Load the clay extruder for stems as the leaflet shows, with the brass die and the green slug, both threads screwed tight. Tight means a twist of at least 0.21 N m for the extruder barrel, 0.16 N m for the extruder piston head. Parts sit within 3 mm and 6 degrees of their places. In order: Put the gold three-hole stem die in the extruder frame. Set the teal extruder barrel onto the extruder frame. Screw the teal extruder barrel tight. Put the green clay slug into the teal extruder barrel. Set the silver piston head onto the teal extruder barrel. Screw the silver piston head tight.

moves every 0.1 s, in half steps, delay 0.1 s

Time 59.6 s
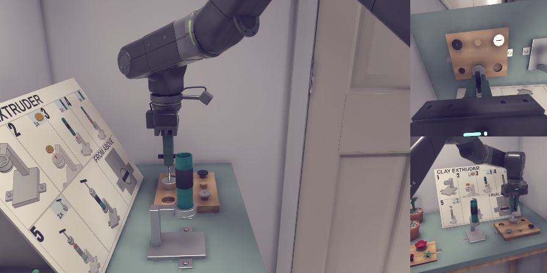C518 R479574420500600500504500400009e527478349

hold
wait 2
R500478498500496500500
R501452496500488500500
R503422492502472500500
R506404485502454500500
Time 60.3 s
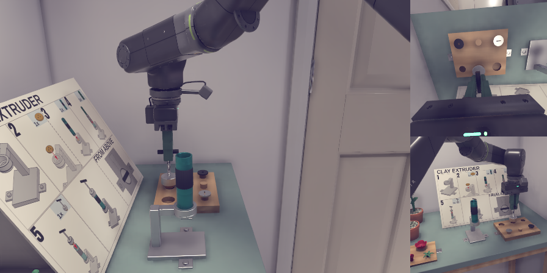C518 R479569420500600500508500400009e527476349

R511402465500440500500
R513410447500430500500
R517422434500428500500
R520436426500428500500
R521446420500428498500
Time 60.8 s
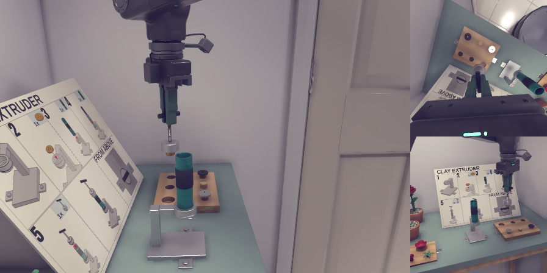C518 R481545409499600501561501421009e534458338

R524452414500428498500
R524456410498428500500
R527460407498428500500
R525464406500436500500
R524468412500446500500
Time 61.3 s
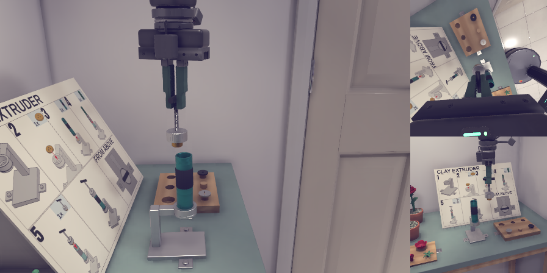C518 R487532386500600500598500479009e545440320

R519486436498462500500
R511502461498480500500
R504506482500492500500
hold
R502498498500500500500
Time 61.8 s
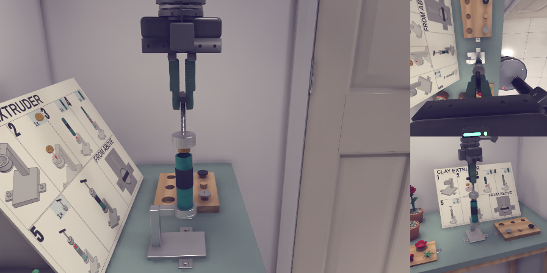C518 R491530371499600500600500509009e551433311

hold
R502500498
R502502500
R500506500
R500512500
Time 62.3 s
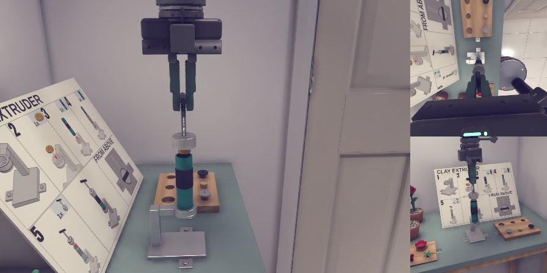C518 R491530371500600500600500510009e551433311

R502516500
R502516500
R502514500
R502510500
R502508500
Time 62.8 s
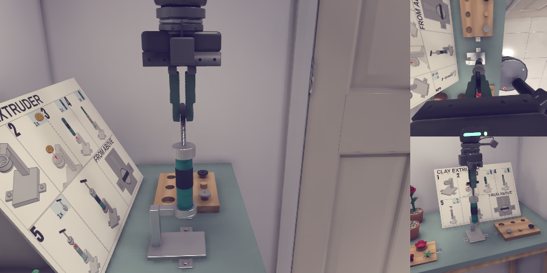C518 R491534371500600500600500510009e550434312

hold
hold
R502500500502544500500
R502500500500588498500
R502500500500602498500
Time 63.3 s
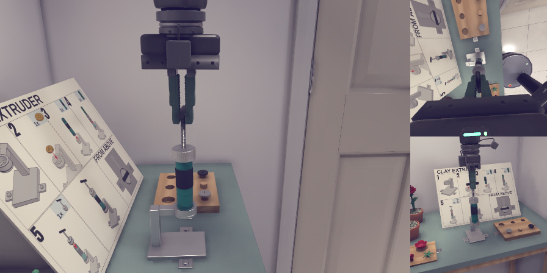C518 R491535370500600500599500487009e549434312

R502500500502604500500
R502500500502604500500
R502500500500604500500
R502500500500606500500
R502500500500606500500
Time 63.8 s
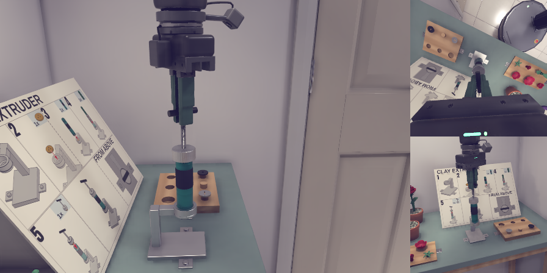C518 R491535370500600500543500410009e549434312

R502500500500604500500
R502500500500604500500
R502500500500604500500
R502500500500604500500
R502500500500606500500
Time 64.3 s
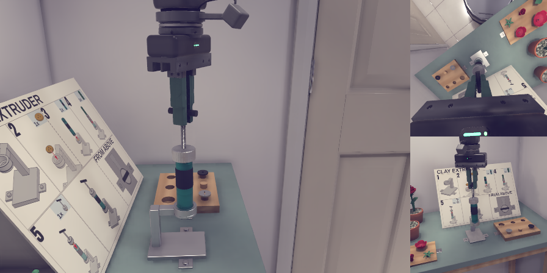C518 R491535370500600500448500415009e549434312

R502500500500606500500
R502500500500604500500
R502500500500604500500
R502500500500604500500
R502500500500604500500
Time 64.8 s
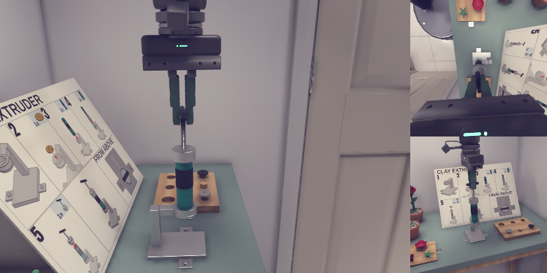C518 R491535370500600500400500497009e549434312

R502500500500606500500
R502500500500606500500
R502500500500604500500
R502500500500604500500
R502500500500604500500
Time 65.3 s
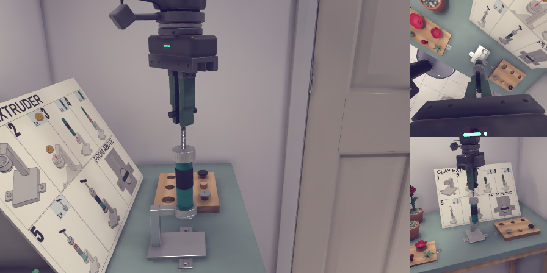C518 R491535370500600500443500582009e549434312

R502500500500604500500
R502500500500606500500
R502500500500598500536
R502500500500560500500
R502500500500522500500
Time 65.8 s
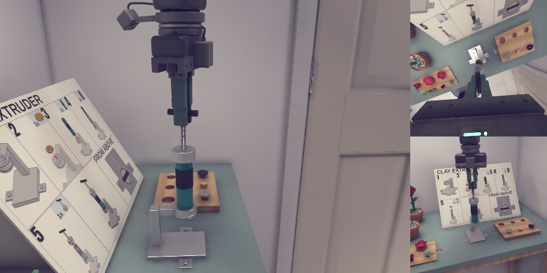C518 R491536370500600500532500595009e549435312

hold
hold
hold
R503498496502492500514
R502498498502454500500
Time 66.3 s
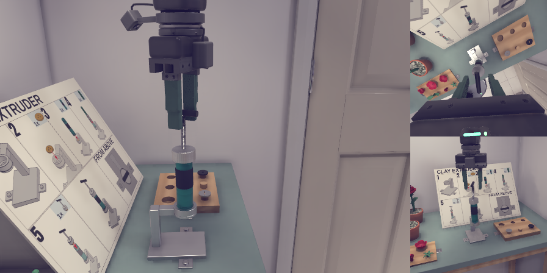C518 R491536371500600500535500594055e549435312

R502498498500414500500
R502498500500398500500
R502498498500396500500
R502498498500394500500
R502500498500394500500
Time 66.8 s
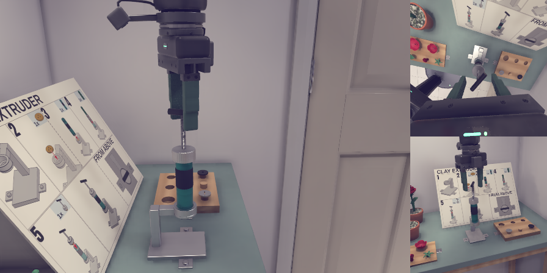C518 R491536371500600500454500589059e549434312

R502500498500394500500
R500498498500394500500
R500498500500394500500
R502498500500394500500
R502498498500396500500
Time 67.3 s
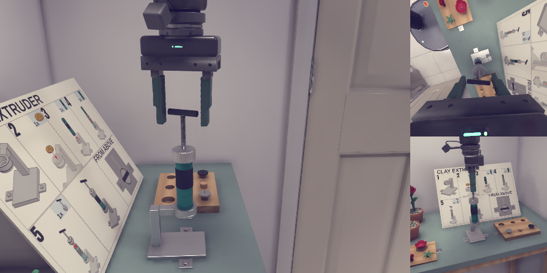C518 R491536371500600500400500507059e549434312

R502498498500396500500
R502500498500394498500
R502500498500394498500
R500498498500394500500
R500498498500394500500
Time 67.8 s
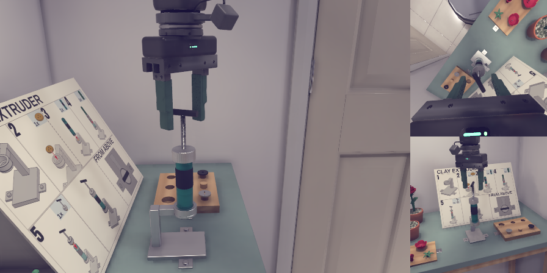C518 R491536370500600500441500419059e549434312

R502498500500394500500
R502500500500394500500
R502500498500396500500
R502498498500396500500
R502498498500394500500
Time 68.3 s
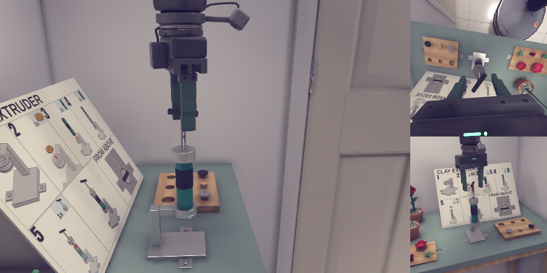C518 R491536371500600500538500407059e549435312

R502498498500394500500
R500498498500394500500
R500498498500394500500
R502500500500394500500
R502500500500394500500
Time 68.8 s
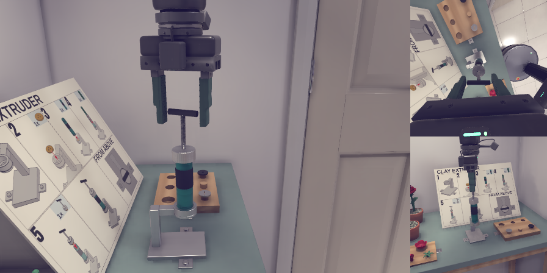C518 R491536370500600500599500484059e549435312

R502498498500396502500
R502498498500400502460
R502498498500424500460
R500498498500452500460
R500498498500478500500
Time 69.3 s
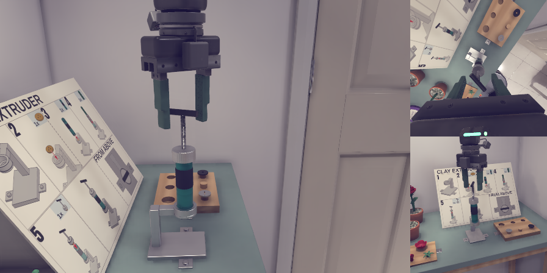C518 R491536371500600500577500564059e549434312

R502498500500494500460
R502500500500500500469
hold
hold
hold
R502500498500546500500
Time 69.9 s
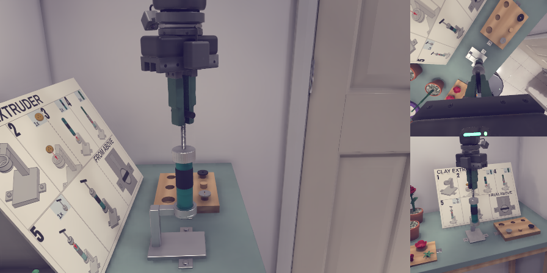C518 R491536371500600500573500568009e549435312

R502500498500592500500
R502500498500606500500
R502500498500608500500
R502500498500608500500
R502500498500608500500
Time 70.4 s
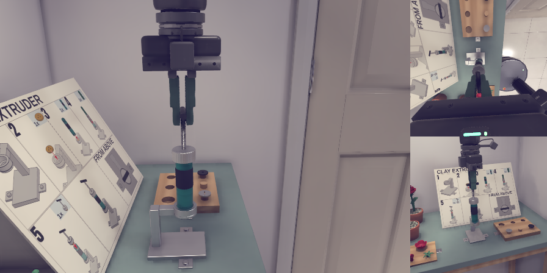C518 R491536371500600500600500499009e549434312

R502500500500608500500
R502500500500608500500
R502500500500610500500
R502500500500610500500
R502500500500608500500
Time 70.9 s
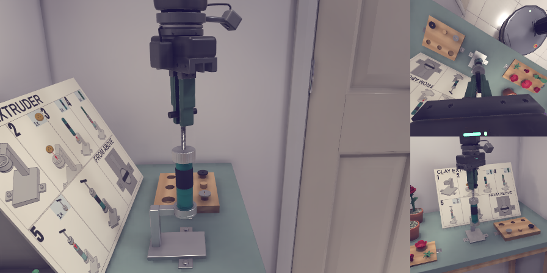C518 R491536370500600500550500413009e549434312

R502500500500608500500
R502500500500608500500
R502500500500608500500
R502500500500608500500
R502500500500608500500
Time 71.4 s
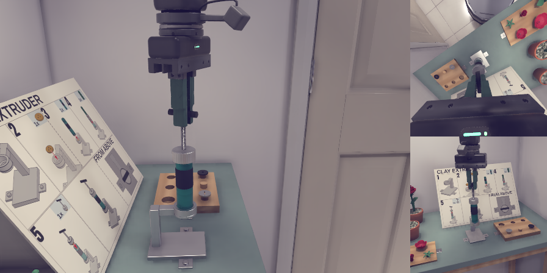C518 R491536370500600500450500413009e549434312

R502500500500608500500
R502500500500610500500
R502500500500610500500
R502500500500608500500
R502500500500608500500
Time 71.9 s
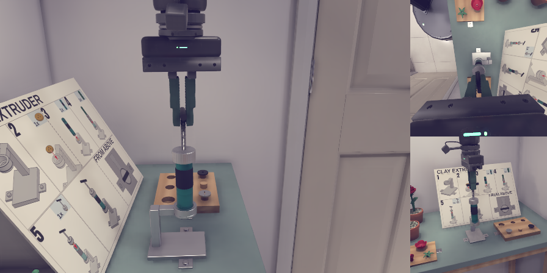C518 R491536370500600500400500500009e549434312

R502500500500608500500
R502500500500608500500
R504500501500608500500
R504500501500608500500
R504500501500608500500
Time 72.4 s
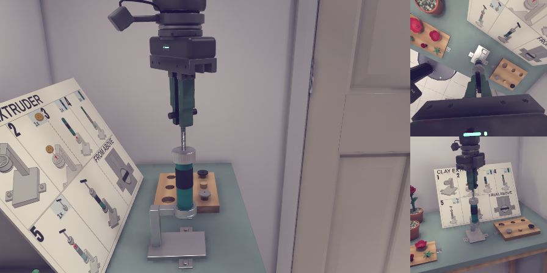C518 R491536370500600500449500586009e549435312

R504500501500610500500
R504500501500602500536
R504500501500562500500
hold
R502500500500502500500
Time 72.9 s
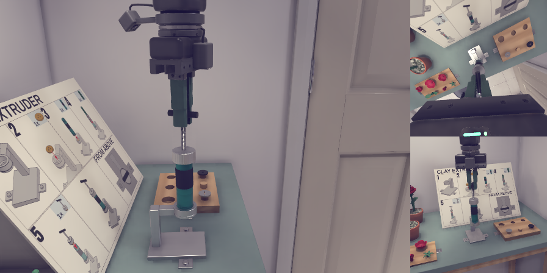C518 R491536370500600500535500594009e549435312

hold
R502498498
R502498498500492500514
R502498498500456500500
R500498498500416500500
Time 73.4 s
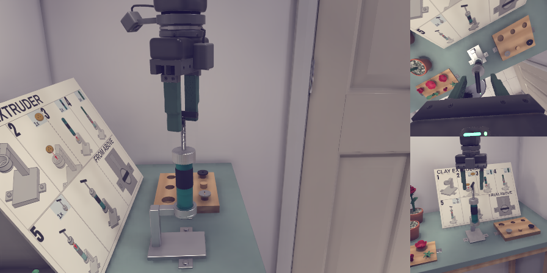C518 R491536371500600500533500594059e549435312

R500498498500398500500
R502498498500394500500
R502500498500394500500
R502498498500394502500
R502498500500394502500
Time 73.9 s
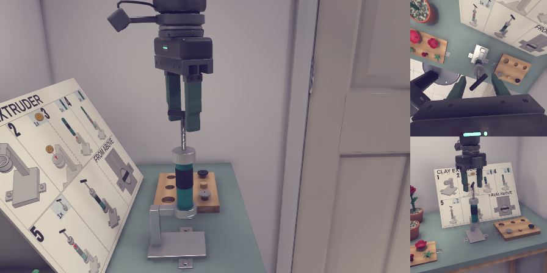C518 R491536371500600500445500584059e549435312

R502498500500394500500
R500500498500394500500
R500500498500394500500
R502498498500394500500
R502498498500396500500
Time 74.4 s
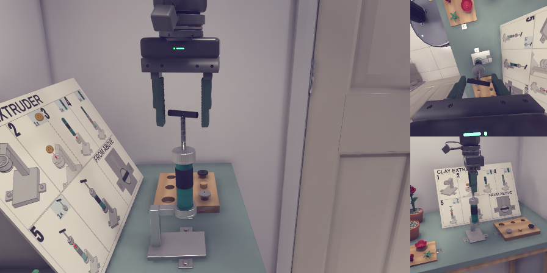C518 R491536371500600500400500497059e549435312

R502498498500396500500
R502498498500394500500
R502498500500394500500
R502498500500394500500
R502500498500394500500
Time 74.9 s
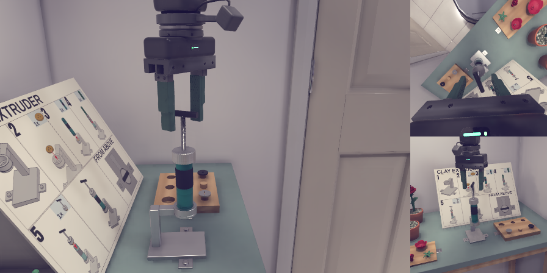C518 R491536371500600500450500414059e549435312

R500500498500394500500
R500498498500394500500
R502498498502396500500
R502498498502396500500
R502498498500394500500
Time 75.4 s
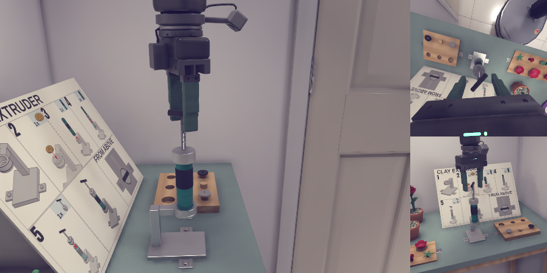C518 R491536371500600500547500412059e549435312

R500500500500394500500
R502500500500394500500
R502498498500394500500
R502498498500394500500
R502498498500394500500
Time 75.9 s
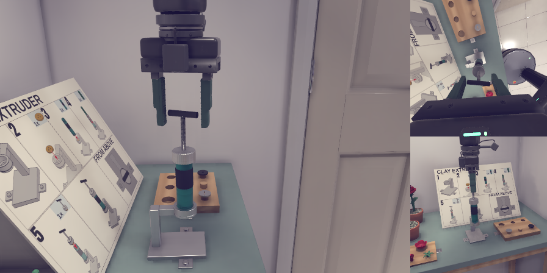C518 R491536371500600500600500494059e549435312

R502498498500400500460
R500498498500426500460
R500498500500454500460
R502500500500476500500
hold
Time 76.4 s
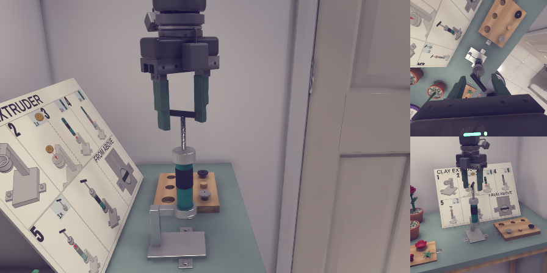C518 R491536371500600500575500566059e549435312

R502498498500500500460
hold
hold
hold
R502498500500546500500
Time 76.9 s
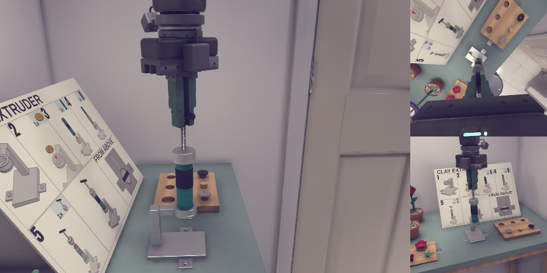C518 R491536370500600500573500568009e549435312

R502498500500592502500
R502498500500608502500
R502498500500608500500
R502498500500608500500
R502498500500608500500
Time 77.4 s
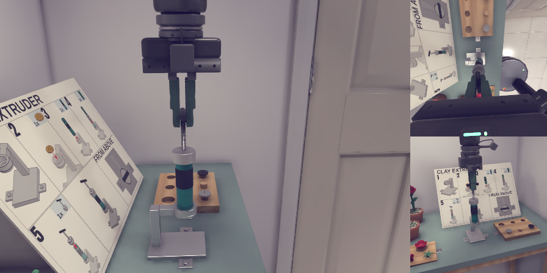C518 R491536370500600500600500499009e549435312

R502498500500608500500
R502498500500610500500
R502498500500610500500
R502498500500608500500
R502498500500608500500
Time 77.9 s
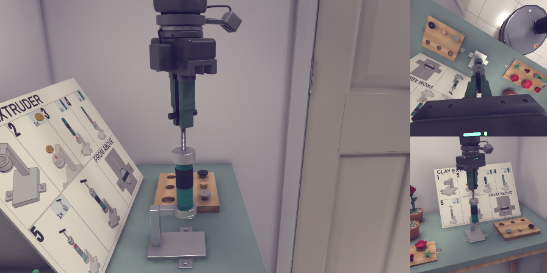C518 R491536370500600500549500413009e549435312

R502498500500608500500
R502498500500608500500
R502498500500608500500
R502498500500608500500
R502498500500608500500
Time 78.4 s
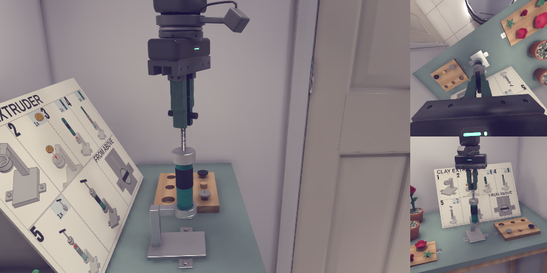C518 R491536370500600500450500413009e549435312

R502498500500608500500
R502498500500608500500
R502498500500610500500
R502498500500610500500
R502498500500608500500
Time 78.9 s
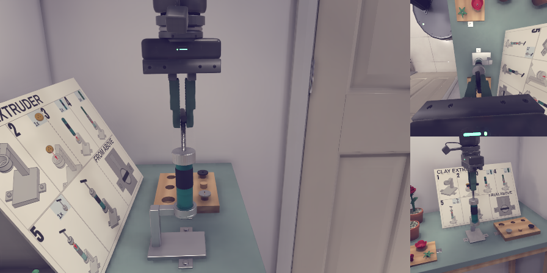C518 R491537370500600500400500499009e549435312

R502498500500608500500
R502498500500608500500
R502498500500608500500
R502498500500608500500
R502498500500608500500
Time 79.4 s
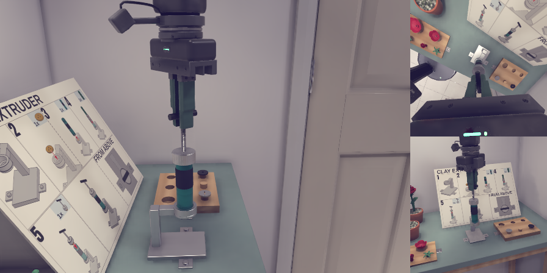C518 R491537370500600500449500586009e549435312

R502498500500608500500
R502498500500602500536
R502498500500564500500
hold
hold
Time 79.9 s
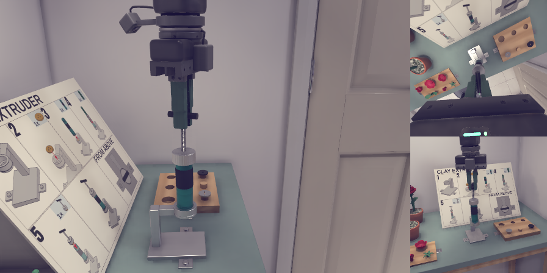C518 R491537370500600500535500594009e549435312

hold
hold
hold
hold
R502498498500494500514
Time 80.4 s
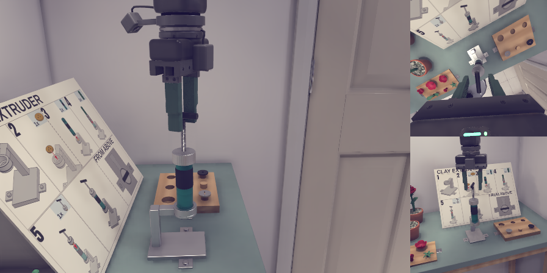C518 R491537371500600500536500593045e549435312

R502498498500458500500
R502498498500420500500
R502500498500406500500
R502500498500404500500
R500498498500402500500
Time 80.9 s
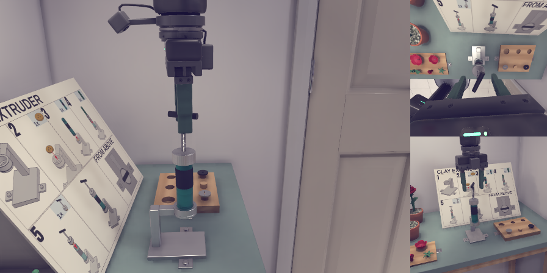C518 R491537371500600500477500597059e549435312

R500498498500402500500
R502498500500402500500
R502498500500404500500
R502498498500404502500
R502500498500402500500
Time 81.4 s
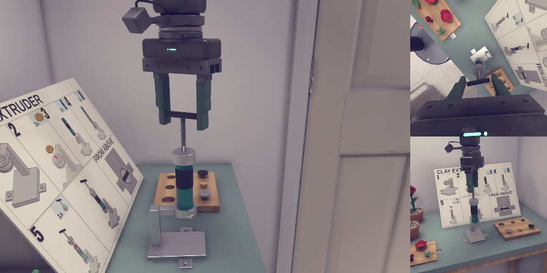C518 R491537371500600500408500540059e549435312

R502498498500402500500
R500498498500402500500
R502498500500402500500
R502500500500404500500
R500500498500404500500
